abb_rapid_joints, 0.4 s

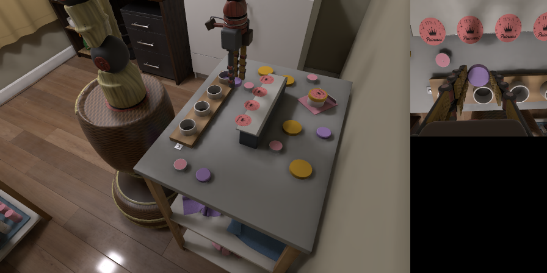R joints 8 -10 29 106 0 55 14, 469 -58 109, 2 0 -100, -38 -93 0, 41. Torso joints 32. Base. Camera 476 -729 601, -12 64 -76, 99 10 -7
MoveAbsJ [7.6,-10.5,28.7,105.5,-0.1,55.2,14.5], vmax, fine, tool0;
g_MoveTo 41.0;
Set_torso [32.4];
Set_base [0.0,0.0,0.0];

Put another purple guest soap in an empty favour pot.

MoveAbsJ [7.5,-14.2,30.2,110.6,-0.1,52.8,14.6], vmax, fine, tool0;
g_MoveTo 36.3;
Set_base [0.2,0.1,0.0];
